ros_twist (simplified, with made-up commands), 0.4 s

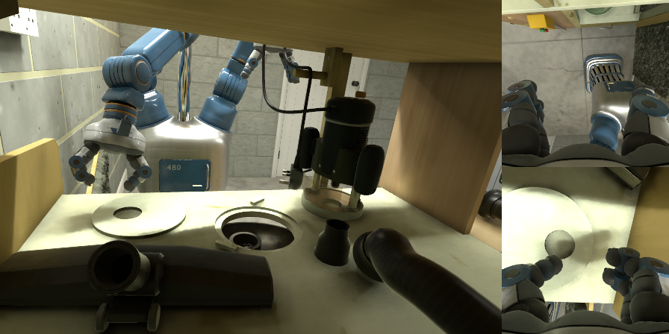R 642 -174 85, 44 -14 -88, 17 -96 24, 50, tips 0 -39 109, 15 33 110, -15 34 109. L 395 210 303, 0 0 -100, 0 -100 0, 115, tips 0 72 116, 15 -71 117, -15 -71 117. Camera 1201 -71 306, -91 28 -31, 27 96 9

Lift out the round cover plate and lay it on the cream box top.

right_twist: {linear: {x: -0.127, y: 0.039, z: 0.099}, angular: {x: 0.00, y: 0.00, z: 0.00}}
right_gripper: {position: 0.046}
right_thumb: {thumb_x: 0.000, thumb_y: 0.000, thumb_z: 0.000}
right_index: {index_x: 0.000, index_y: 0.000, index_z: 0.000}
right_middle: {middle_x: 0.000, middle_y: 0.000, middle_z: 0.000}
left_twist: {linear: {x: 0.000, y: 0.000, z: 0.000}, angular: {x: 0.00, y: 0.00, z: 0.00}}
left_gripper: {position: 0.115}
left_thumb: {thumb_x: 0.000, thumb_y: 0.000, thumb_z: 0.000}
left_index: {index_x: 0.000, index_y: 0.000, index_z: 0.000}
left_middle: {middle_x: 0.000, middle_y: 0.000, middle_z: 0.000}
